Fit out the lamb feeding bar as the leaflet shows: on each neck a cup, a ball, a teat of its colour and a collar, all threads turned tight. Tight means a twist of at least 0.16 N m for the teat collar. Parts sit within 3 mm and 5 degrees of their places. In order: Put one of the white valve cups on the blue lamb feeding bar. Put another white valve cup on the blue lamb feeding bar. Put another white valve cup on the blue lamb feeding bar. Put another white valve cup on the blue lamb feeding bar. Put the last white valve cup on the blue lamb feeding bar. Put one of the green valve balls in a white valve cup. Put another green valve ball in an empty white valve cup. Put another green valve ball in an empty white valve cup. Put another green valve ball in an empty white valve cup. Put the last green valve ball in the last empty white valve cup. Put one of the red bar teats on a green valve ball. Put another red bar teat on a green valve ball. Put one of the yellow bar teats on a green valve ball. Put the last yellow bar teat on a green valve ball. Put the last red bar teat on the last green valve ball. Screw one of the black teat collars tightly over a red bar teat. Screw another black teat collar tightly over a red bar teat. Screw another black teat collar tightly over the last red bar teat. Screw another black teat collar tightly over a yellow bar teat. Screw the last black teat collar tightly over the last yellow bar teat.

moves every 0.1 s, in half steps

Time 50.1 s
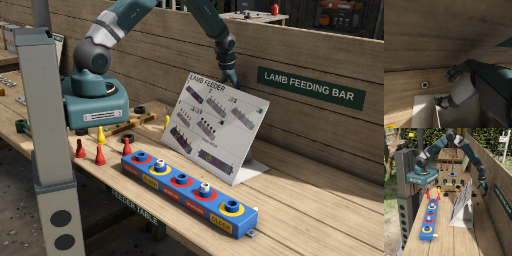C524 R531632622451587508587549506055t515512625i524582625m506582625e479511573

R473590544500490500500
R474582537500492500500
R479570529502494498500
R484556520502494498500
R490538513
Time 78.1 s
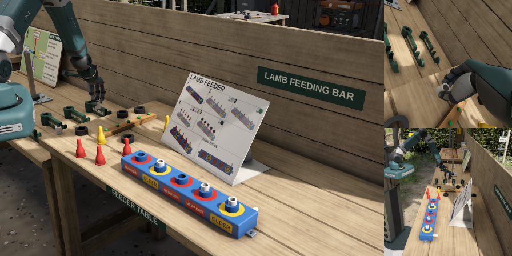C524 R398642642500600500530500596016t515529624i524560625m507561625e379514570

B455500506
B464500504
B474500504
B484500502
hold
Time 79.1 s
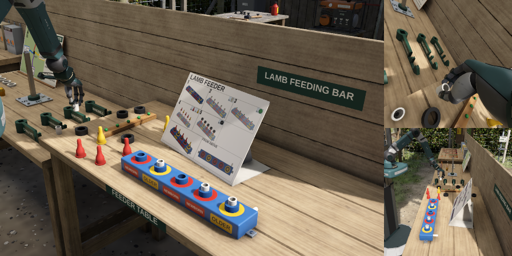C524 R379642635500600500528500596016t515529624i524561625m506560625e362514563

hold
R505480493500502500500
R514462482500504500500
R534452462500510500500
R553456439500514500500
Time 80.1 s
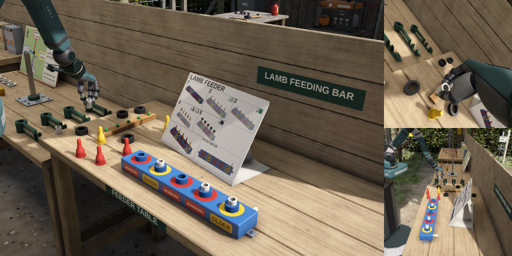C524 R402629610500600500550500587016t515529624i524560625m506560624e369500545

R580498412498526500500i499494498m500495498
R580500412498526500500
R582500411500526498500
R582500411500528498500
R582500411500528500500
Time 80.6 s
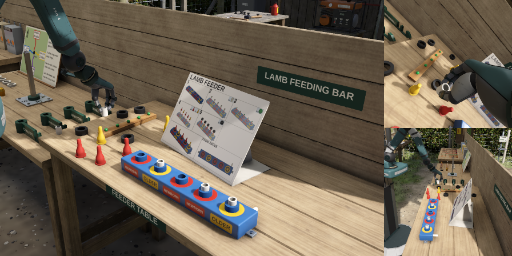C524 R422629588500600501569500572016t515530624i524561625m506560625e377498535

R582500409498528500500
R582500409498528500500
R582500409500528498500
R582500409500528498500
R580500412498526500500
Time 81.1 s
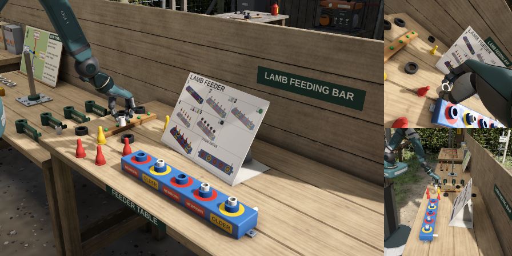C524 R442629565500600501585500552016t515530624i524561625m506560625e386498525

R582500409498526500500
R582500409500526498500
R579502408500526498500
R580502410500524500500
R580502410498524500500
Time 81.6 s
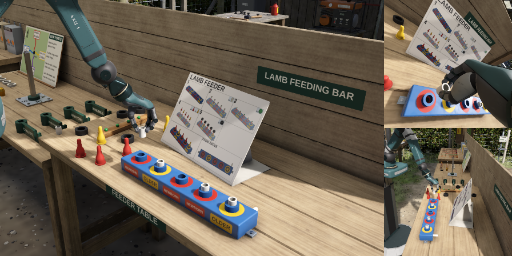C524 R463629543499600500595501531016t515530624i524561625m506560625e394501516

R580504410498522498500
R578508410500522498500
R578512410500520498500
R576518412500518500500
R570526417500518500500t500512497
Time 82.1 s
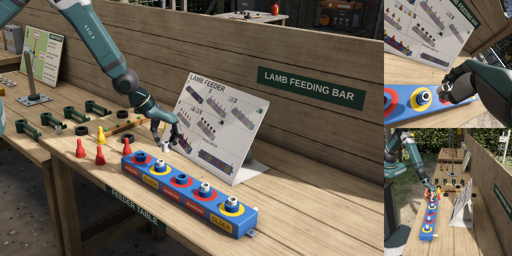C524 R481631522500600500599500513016t515530624i524561625m506560625e404508507

R561534426500514498500
R545542444500510498500
R530546464500506500500
R516538482
R505526491t500508498i499496499m500496499
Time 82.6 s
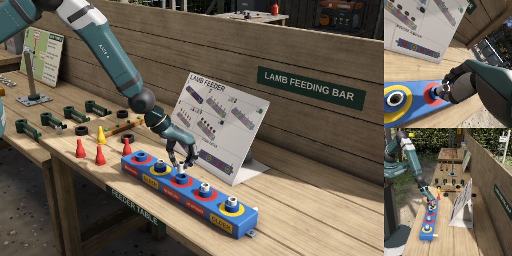C524 R494642508499600500600501503016t515529624i524560625m506560625e413518502

R500514496500500498500
hold
Rm500496498
hold
hold
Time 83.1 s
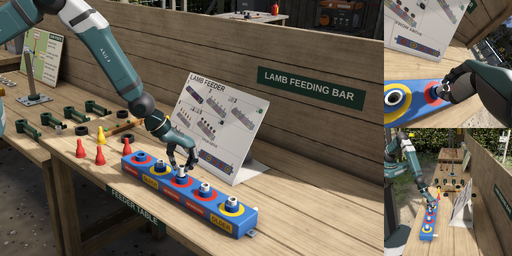C524 R494644507500600500600500503016t514529624i524561625m506561625e414520501

hold
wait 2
R502502502
hold
R500502502
R500502502
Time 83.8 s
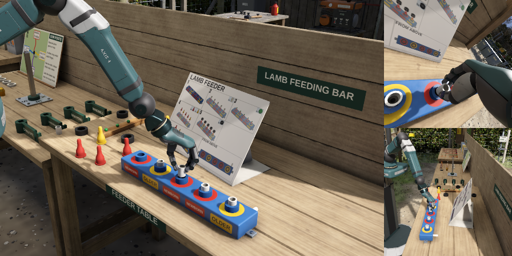C524 R494644508500600500600500503016t514529624i524561626m506561625e415520501

R500506500
R500510500
R500512500
R500510500
R500510500
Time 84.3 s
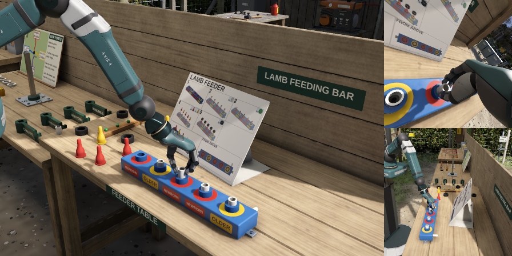C524 R494647508500600500600500503016t514529624i524561626m506561625e416522502

R500510500
R500512500
R500508500
R500504500
hold
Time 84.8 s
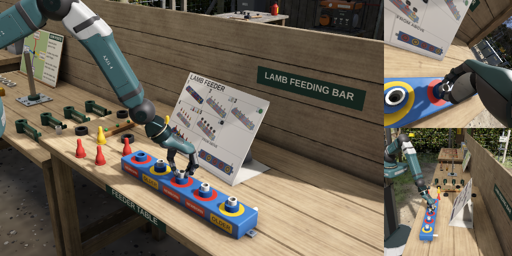C524 R494649508500600500600500503016t514529624i524561626m506561625e417523502

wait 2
Rt501504499i500497499m500498499
Rt500499500i500499500m500499500
Rt500498500i500502500m500502500
Rt500496500i500505500m500505500
Rt500495500i500509500m500508500
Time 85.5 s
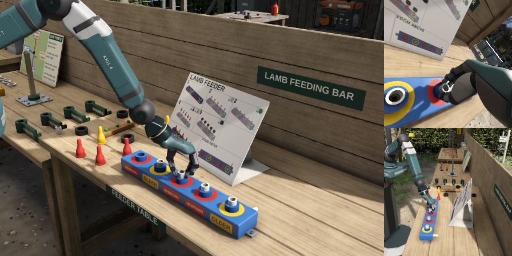C524 R494649508500600500600500503021t514527624i524563626m506563625e417523502

Rt501496500
Rt501499500i500504500
hold
Rt500501500
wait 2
R500480500t500493500i500507500m500507500
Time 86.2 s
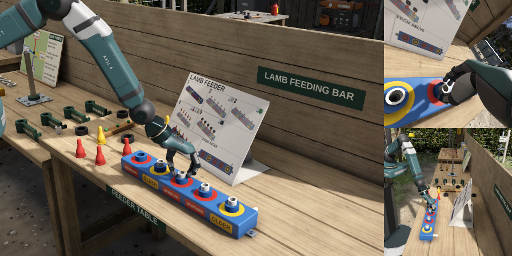C524 R494649508500600500600500503031t515524624i524570626m506570625e417523502

R495460505
R478448519500496500500
R458450535500492500500
R440458552500488500500
R425472564500486500500
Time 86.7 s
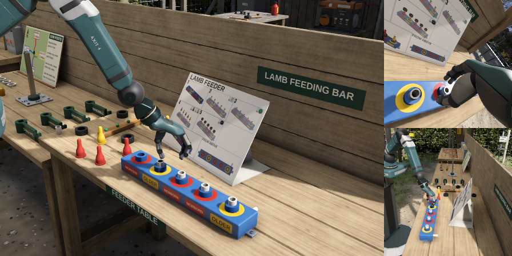C524 R484637516500600500600500509044t515517624i524576626m506576625e408512504

R418484571500484502500
R418490573500482502500
R419496575500482500500
R417500575500480500500
R415504575500480502500
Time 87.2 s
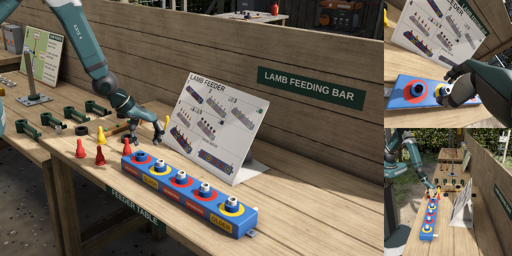C524 R464635533501600500597499524044t515517624i524576626m506576625e399504513

R415504577500478502500
R417506577500478502500
R417506577500476502500
R415506575500476500500
R415506577502474500500
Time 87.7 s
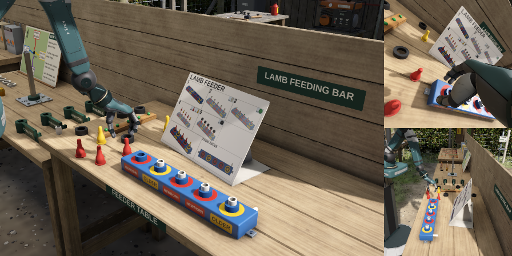C524 R440637553500600500588500547044t515517624i524576626m506576625e391501523

R415506577502474500500
R415506577500472502500
R413506575500472502500
R413506577500470502500
R413506577500470500500
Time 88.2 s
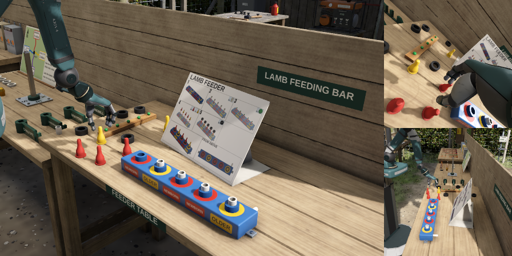C524 R418638572500600499573500568044t515517624i524576626m506576625e383500534

R413506577500470500500
R413506577502470502500
R413506577502470502500
R413508577500470502500
R411508576500470500500
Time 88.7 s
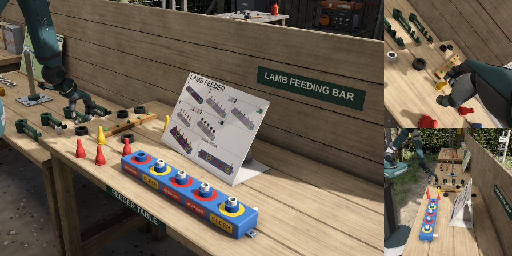C524 R396640591500600499552501586044t515517624i524576626m506576625e373502545

R411510576502470500500
R411514576502472502500
R413518575500474502500
R414524573500474502500
R422530568502476500500
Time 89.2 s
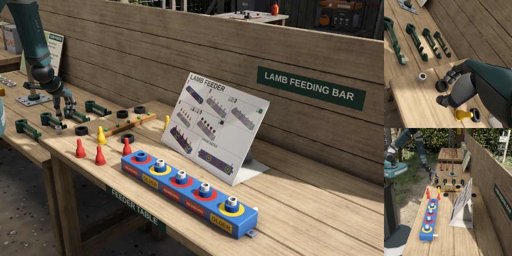C524 R374645610500600500529500596044t515517624i524576626m506576625e363507556

R429534559502480500500
R445538545500486502500
R461540531500492502500
R478536517
R489526507502498500500
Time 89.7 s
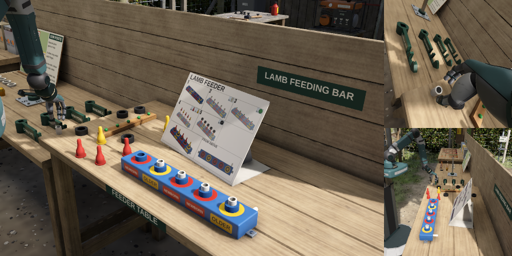C524 R363654619500600500520500598044t515517624i524576626m506576625e357516566

R496512502
hold
R500500500500500500500
hold
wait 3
R500516498t500505500i500494500m500495500
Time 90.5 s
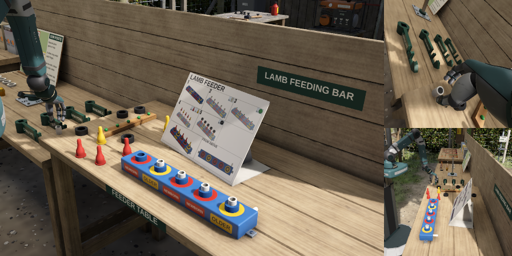C524 R363655619500600500519500598044t515517624i524576626m506576625e357518567

R502532500
R502534500t500505500i500494500m500495500
R502524500t500504500i500494500m500495500
R500512498t500504500i500494500m500495500
R500504500t500504500i500494500m500495500
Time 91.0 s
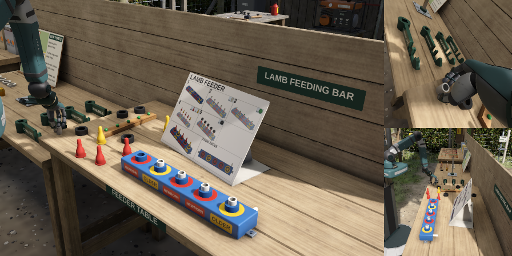C524 R363662619500600500519500598027t515524624i524566626m506567625e358523571

Rt500504500i500494500m500495500
Rt500504500i500494500m500495500
Rt500504500i500494500m500495500
Rt500499500i500498500m500495500
Rt500499500m500495500
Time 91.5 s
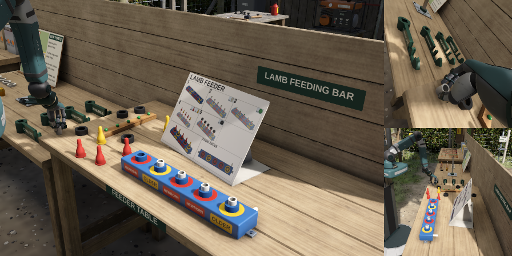C524 R363662619500600500519500598019t515526625i525560626m506561626e358523571

Rt500505499i499496499m500499499
Rt501512497i499494498m500499498
Rt501511498m500500499
Rt501510498m500497499
Rt501510498i498494498
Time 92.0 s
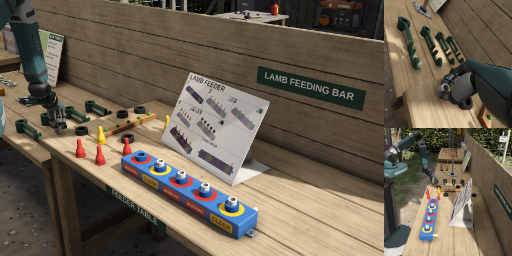C524 R363662619500600500519500598017t515528624i525559626m506561625e358523571

Rm500496498
Rm500496498
R500496500t501511497i499493498
R500482498
R505466495
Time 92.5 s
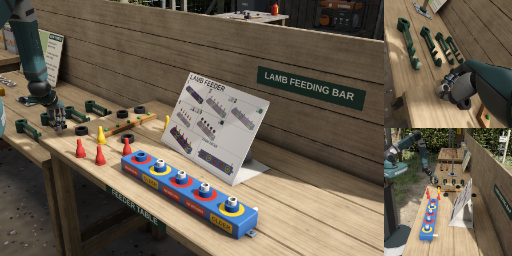C524 R363660619500600500519500598016t515529624i524559626m506561625e358522570

R522454481500506500500
R542450467500512500500t501511497m500495498
R561454452500518500500
R573460441500522500500t501512497i498492497
R581468436498524500500t501513496
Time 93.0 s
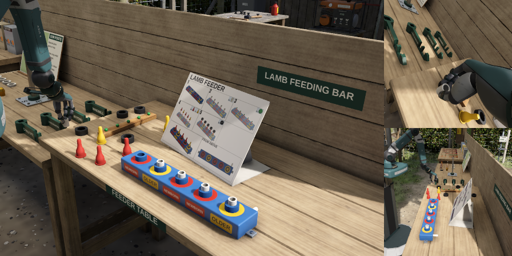C524 R377648608500600501533499594016t515529624i524559626m506561625e363511560

R584474433498524500500
R586478433500526500500
R586480433500526500500
R586482431500528500500
R586484429498528500500
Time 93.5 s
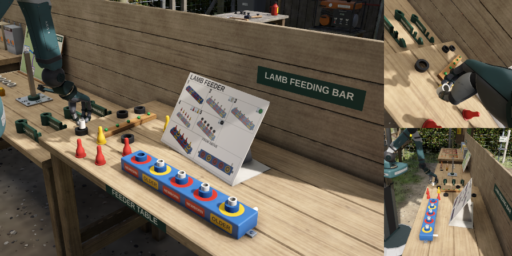C524 R398642590499600500555500583016t515529624i524559626m506561625e374504548

R588486431498528498500
R588486429500528498500
R588486429500530498500
R588486429500530500500
R588486429498528500500t503513497m500494498
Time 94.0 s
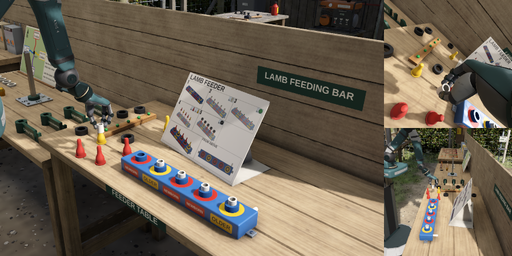C524 R420639573499600500575500566016t515529624i524559626m506561625e383501536

R588486429498528498500
R588488429500528498500
R588492429500526498500
R590496428498526498500
R588500429498524500500
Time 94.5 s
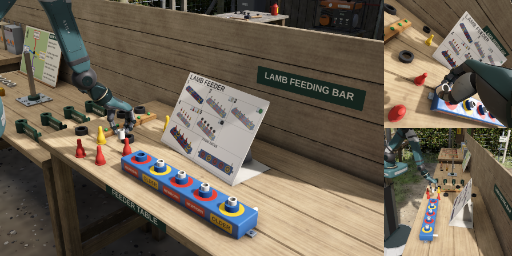C524 R443636555500600500589500546016t516528624i524559626m507561625e391501525

R580504432500522500500
R571512439500520498500
R555522453500514498500
R538530465500510500500
R522528479
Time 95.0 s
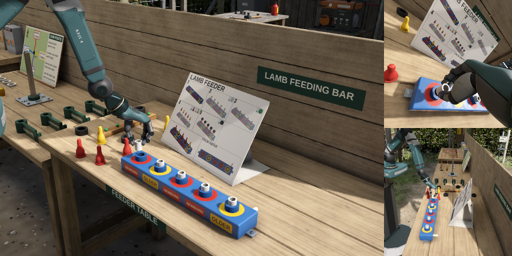C524 R457642543499600500595501532016t516528624i524559626m507561625e400506519

R509524491
R502514498500500498500
hold
hold
hold
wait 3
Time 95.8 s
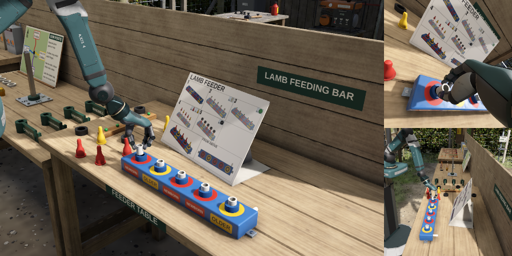C524 R458644543500600500595500532016t516528624i524559626m507561625e403509519

R502500502t500514496m499495498
R504500503
hold
R500500502
R500504500
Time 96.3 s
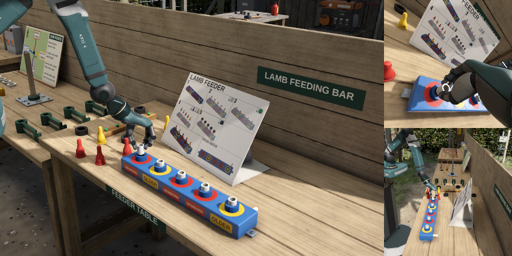C524 R459644543500600500595500532016t514529624i524559625m506561625e403509520

R500508500
R500510500
R500510500
R500510500
R500512500
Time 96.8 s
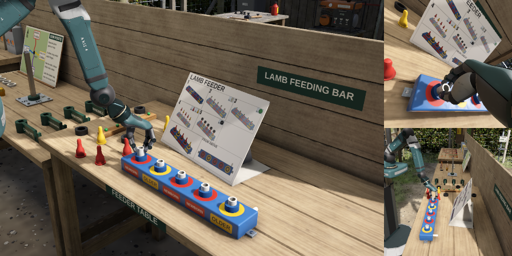C524 R459647543500600500595500532016t514529624i524559625m506561625e404511520

R500512500
R500510500
R500508500t502513497
hold
hold
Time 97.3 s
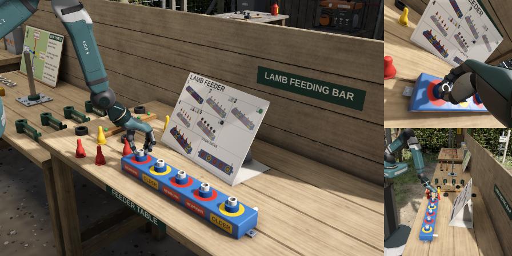C524 R459649543500600500595500532016t515529624i524559625m506561625e406513521

hold
Rt501507498i499497499m500497499
Rt500500499i500499500m500499500
Rt500498500i500502500m500502500
Rt500496500i500504500m500504500
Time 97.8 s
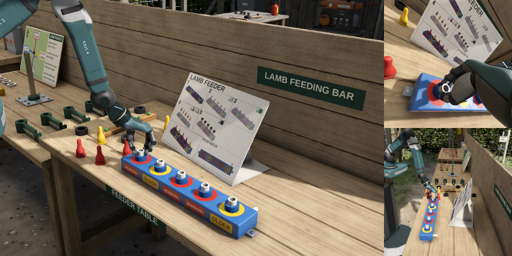C524 R459649543500600500595500532020t515526624i524560626m506562625e406513521

Rt500494500i500510500m500508500
Rt500496500i500509500
Rt501500500i500506500
hold
Rm501500500
Rt500501500
Ri500499500
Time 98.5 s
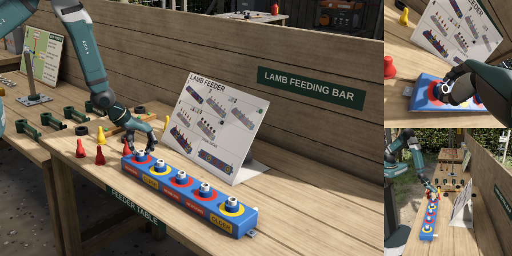C524 R459649543500600500595500532030t515524624i524569626m507569625e406513521

hold
hold
R500484502t500498500i500502500m500503500
R497468506500498500500
R485460522500494500500
R473462544500488500500
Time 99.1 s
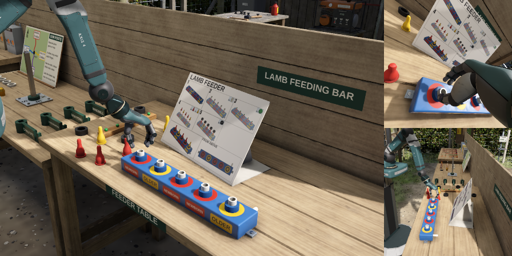C524 R457643546500600500594500535034t515522624i524571626m507572625e402509521

R460470565500482500500
R450478583500478500500
R443486592500474500500
R441492596500474502500
R443496596500474502500
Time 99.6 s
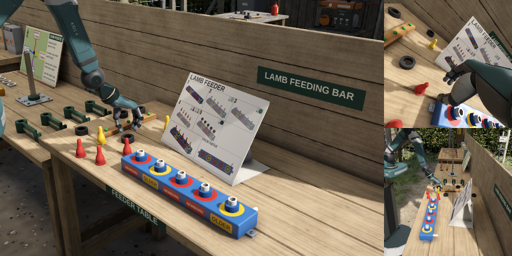C524 R443638568500600500584500555034t515522624i524571626m507572625e393504529

R443498596500474500500
R441500596502476500500
R439502596502476500500
R439504596500476500500
R441510594500476502500
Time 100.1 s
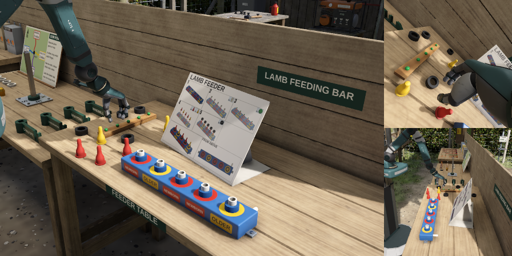C524 R428639592500600500569500572034t515522624i524571626m507572625e386506541

R441518594500478502500
R443524592502478500500
R448534581502480500500
R454544568500484500500
R468548548500490502500
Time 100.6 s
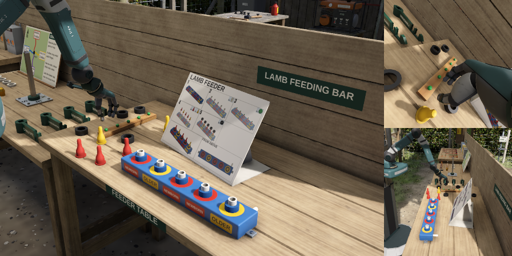C524 R416646612500600499556500583034t515522624i524571626m507572625e382514554

R478548531502494500500
R488538516
R495526507
R498512500500500500500
hold
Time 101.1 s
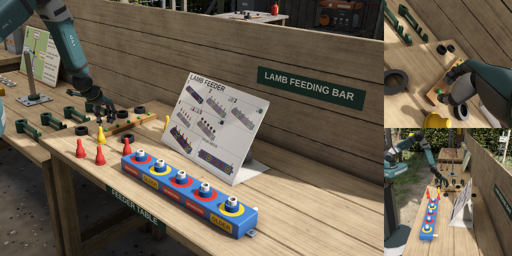C524 R413655616500600500554500584034t515522624i524571626m507572625e382521560

hold
R500500500
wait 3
R502516498t500505500i500494500m500495500
R502530498
R502532500t500505500i500493500m500495500
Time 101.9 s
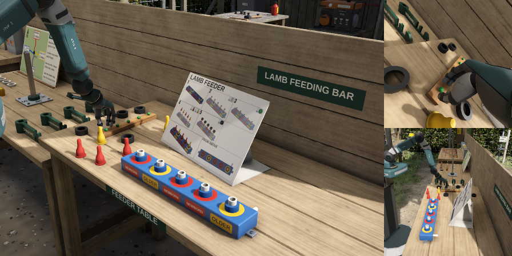C524 R414659616500600500554500584026t515526624i524566626m507568625e383524561

R500524500t500504500i500493500m500495500
Rt500504500i500493500m500495500
R500504500t500504500i499493499m500495500
Rt500504500m500495500
Rt500504500m500495500
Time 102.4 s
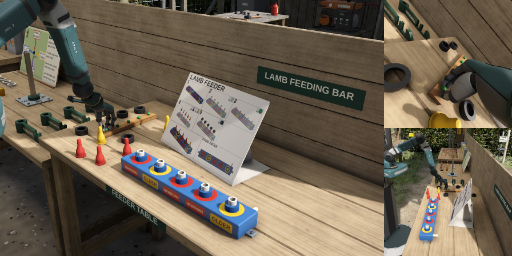C524 R414661616500600500554500584013t515531624i524557625m507561625e384527562

Rt500504500i501500500m500495500
Rt500501500i501500500m500499500
Rt500501499i500499499m500500499
Rt500503499i499497499m500499499
Ri499497500
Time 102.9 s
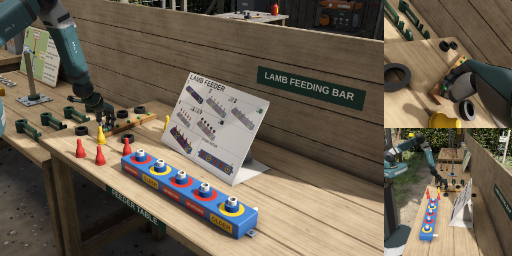C524 R414661616500600500554500584009t515533624i524557625m507558625e384527562

hold
hold
hold
hold
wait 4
R502480498
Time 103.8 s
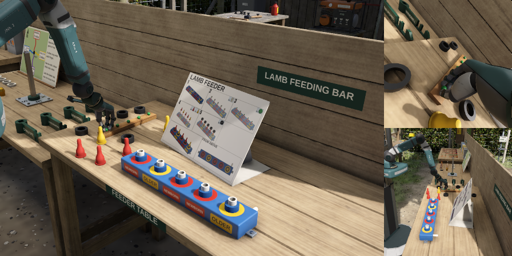C524 R414661616500600500554500584008t515533624i524556626m507557625e384527562

R505460493500502500500
R519448477500506500500
R535446457500512500500
R553454439500516500500
R565464425500520500500
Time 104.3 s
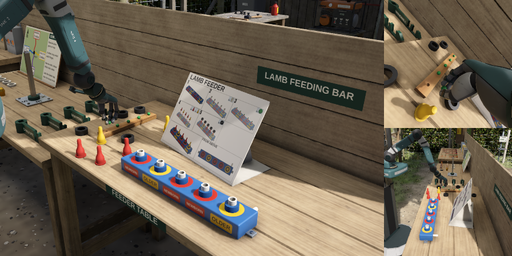C524 R421649608500600500560500580008t515533624i524556626m507557625e385516554

R571472419500522500500
R570478415498524500500
R568480411498524500500
R565480409500524500500
R561480406500524500500
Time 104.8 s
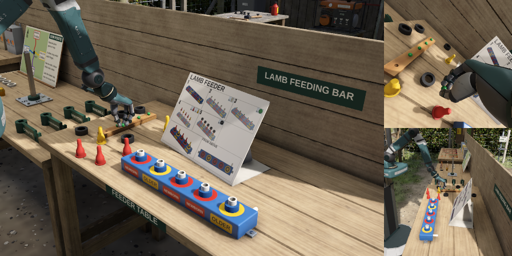C524 R438643586500600500576500565008t515533624i524556626m507557625e391510541

R558480402500524500500
R552480399498524500500
R548480397498524500500
R546484396500524500500
R542488398500524500500
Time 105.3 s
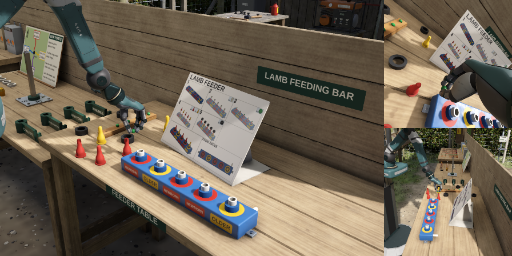C524 R451638561500600500589500546008t515533624i524556626m507557625e395505527

R537500405500522500500
R532512419500518500500
R523528443498512500500
R514538466500508500500
R506536483
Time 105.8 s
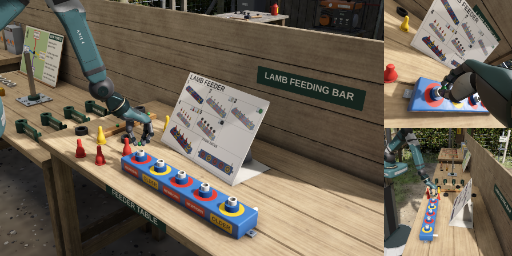C524 R458641544499600500594501533008t515533624i524556626m507557625e401508519

R501526494
R500514498
hold
hold
hold
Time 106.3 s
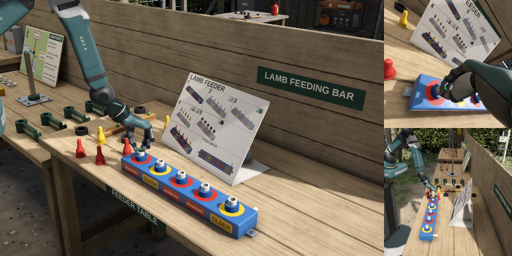C524 R458646543500600500595500532008t515533624i524556626m507557625e404510520

hold
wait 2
Rt501501500i500499500
Rt500499500i500499500
Rt500498500i500502500m500502500
Rt500496500i500505500m500505500
